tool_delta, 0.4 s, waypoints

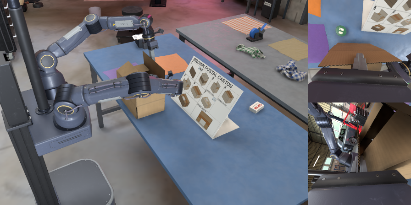R -63 862 1300, -81 23 55, 41 88 23, 3. L -1 812 1464, 18 97 -14, 46 -21 -86, 0. Base. Camera 1083, 0 61 79, 100 -1 0

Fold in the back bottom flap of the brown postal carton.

R501501500500501500497 L473500502500500500504 B500500500
